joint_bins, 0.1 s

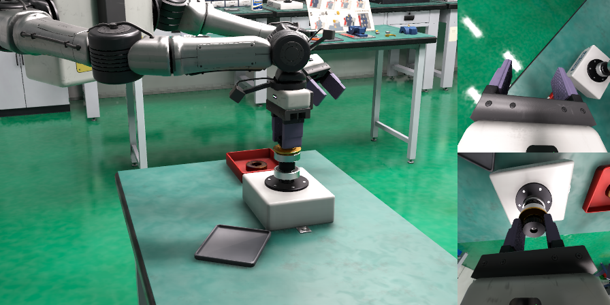R joints 85 2 -84 49 -97 91 164, 660 -2 158, 0 0 -100, -89 46 0, 37. L joints 60 54 -64 120 -152 75 65, 579 255 187, 80 2 -60, 3 -100 0, 72. Torso joints 297. Base. Camera 1361 -900 521, -65 68 -33, 73 69 -2

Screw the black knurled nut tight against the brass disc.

128 128 128 128 128 128 128 127 128 128 128 128 128 128 128 194 128 128 128 128
